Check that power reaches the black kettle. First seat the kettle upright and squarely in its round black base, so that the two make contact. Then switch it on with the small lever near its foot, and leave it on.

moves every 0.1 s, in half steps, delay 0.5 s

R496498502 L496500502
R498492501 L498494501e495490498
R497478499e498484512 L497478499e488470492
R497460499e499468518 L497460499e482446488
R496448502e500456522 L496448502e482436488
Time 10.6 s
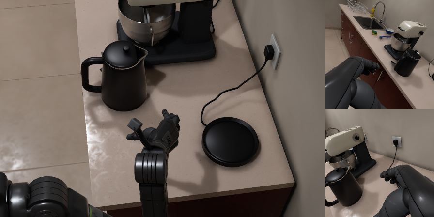C553 R498790456457563564580493560096t515488623i521606624m504606625r487607622l472604602e502836386 L365776478579560491490498400096t515512623i521394624m504394625r487393622l472396602e283812439

R496446502e500452517 L495450504e485436489
R497456503e495460515 L496458502e487446488
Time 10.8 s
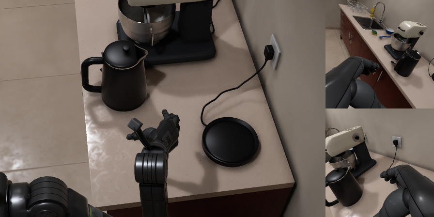C553 R498790456457563564580494560096t515488623i521606624m504606625r487607622l472604602e502836386 L365776478579560491490498400096t515512623i521394624m504394625r487393622l472396602e282812439

R497470503e493476514 L496474502e487460490
R496488502e494492511 Le491482493
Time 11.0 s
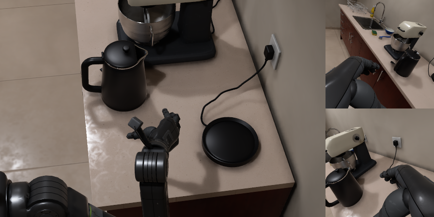C553 R499786456457563565580494560096t515488623i521606624m504606625r487607622l472604602e502833387 L365772477579560491490498400096t515512623i521394624m504394625r487393622l472396602e281807438

hold
hold
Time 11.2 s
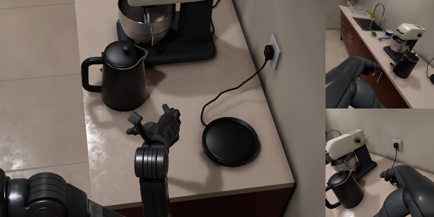C553 R498781456457563564580494560096t515488623i521606624m504606625r487607622l472604602e502828389 L365767478579560491490498400096t515512623i521394624m504394625r487393622l472396602e279801437

hold
hold
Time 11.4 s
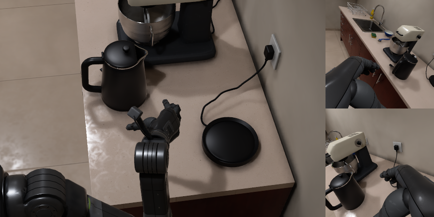C553 R498777457457563564580493560096t515488623i521606624m504606625r487607622l472604602e501825391 L365764478579560491490498400096t515512623i521394624m504394625r487393622l472396602e278796436

R495502519499504503500e505494485
R492506540500510504500e511486474
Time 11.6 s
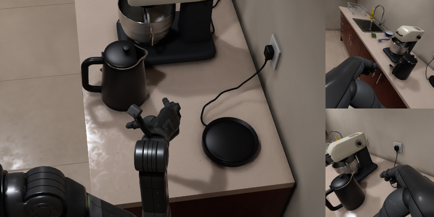C553 R498778457457563564580494560096t515488623i521606624m504606625r487607622l472604602e501825391 L365764478579560491490498400096t515512623i521394624m504394625r487393622l472396602e277796435

R488512561498514505500e516482481
R485514575497518508500e520478501
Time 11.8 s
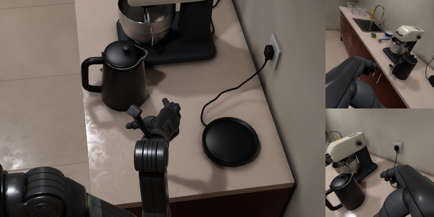C553 R498778456457563564580494560096t515488623i521606624m504606625r487607622l472604602e501825391 L365764478579560491490498400096t515512623i521394624m504394625r487393622l472396602e277796435

R478520591498520512500
R472526602501524513500
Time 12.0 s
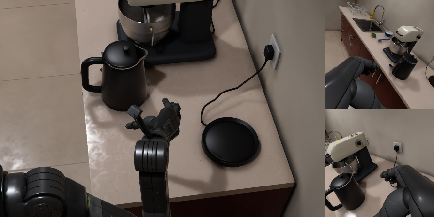C553 R498778458457563565581495559096t515488623i521606624m504606625r487607622l472604602e501825391 L365764478579560491490498400096t515512623i521394624m504394625r487393622l472396602e277796435

R463534606503524512500
R454540605505526511500
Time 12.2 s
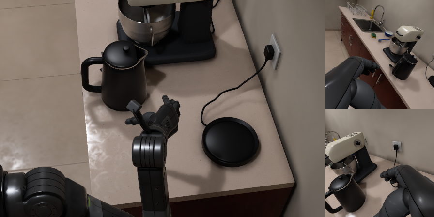C553 R498779463459563566583496556096t515488623i521606624m504606625r487607622l472604602e503823388 L365764478579560491490498400096t515512623i521394624m504394625r487393622l472396602e278796435

R443548594507522512500
R432554583513520510500e504492546 L497498499
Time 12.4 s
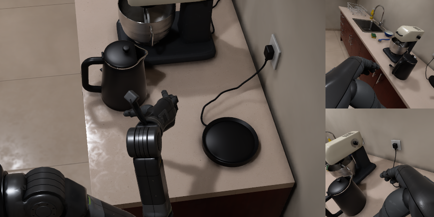C553 R496781471461562568586500550096t515488623i521606624m504606625r487607622l472604602e505821390 L365764478579560491490498400096t515512623i521394624m504394625r487393622l472396602e277796435

R421562566517516510500e491512541
R411566553521512509500
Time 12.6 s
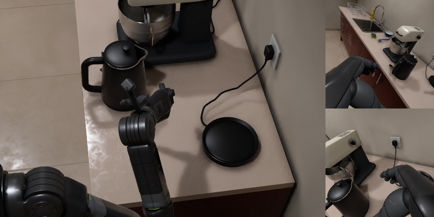C553 R493784481464560571590503543096t515488623i521606624m504606625r487607622l472604602e507818393 L365764478579560491490498400096t515512623i521394624m504394625r487393622l472396602e277796435

R406570540525506507500
R404572530528500506500
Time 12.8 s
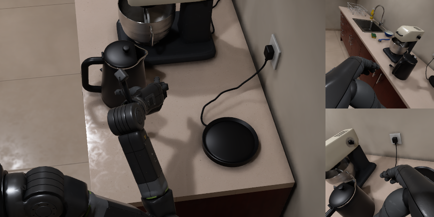C553 R487790493468557576593507535096t515488623i521606624m504606625r487607622l472604602e509815397 L365764478579560491490498400096t515512623i521394624m504394625r487393622l472396602e277796435

R404576524532496504500e430582481
R405576521535492505500e422580467
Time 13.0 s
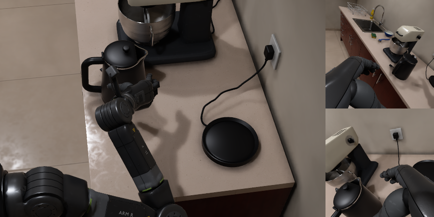C553 R480796500470551581595507530096t515488623i521606624m504606625r487607622l472604602e508815401 L365764478579560491490498400096t515512623i521394624m504394625r487393622l472396602e278796435

R413572525536488505500e424570462
R423568529538486502500e426562461
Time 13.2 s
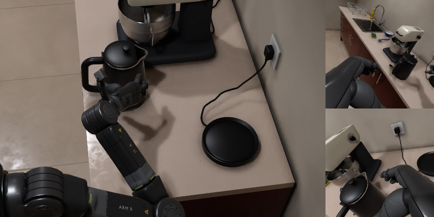C553 R473801503471545584595507529096t515488623i521606624m504606625r487607622l472604602e505820404 L365764478579560491490498400096t515512623i521394624m504394625r487393622l472396602e278796435

R442556532533486502500e435546472
R457546532529488501500e432542476
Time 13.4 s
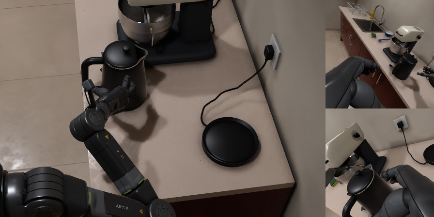C553 R464808506469536588595506531096t515488623i521606624m504606625r487607622l472604602e498828403 L365764478579560491490498400096t515512623i521394624m504394625r487393622l472396602e278796435

R472534531522490502500e428540482
R480526525518490501500e429536484
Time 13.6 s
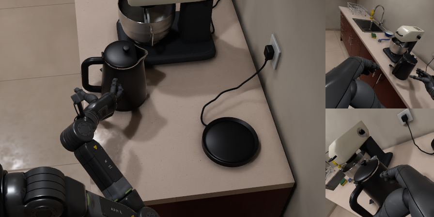C553 R455815508466525591594504535096t515488623i521606624m504606625r487607622l472604602e491835399 L365764478579560491490498400096t515512623i521394624m504394625r487393622l472396602e278796435

R490512517
R496504506504498500500
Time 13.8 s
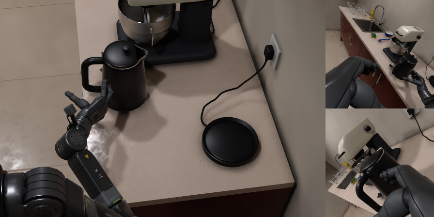C553 R448821512461514591592500539096t515488623i521606624m504606625r487607622l472604602e484840396 L364764478579560491490498400096t515512623i521394624m504394625r487393622l472396602e278796435

hold
hold
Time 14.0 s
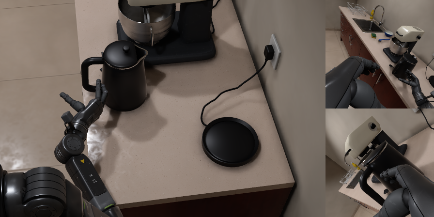C553 R445824515458506590590497543096t515488623i521606624m504606625r487607622l472604602e477844395 L365764478579560491490498400096t515512623i521394624m504394625r487393622l472396602e278795435

hold
hold
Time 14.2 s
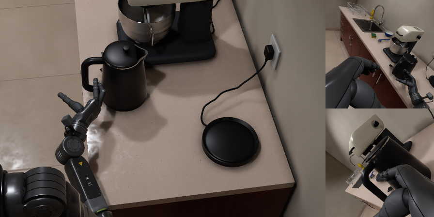C553 R443826517455502589589495545096t515488623i521606624m504606625r487607622l472604602e472846394 L364764478579560491490498400096t515512623i521394624m504394625r487393622l472396602e278796435

hold
R501496497
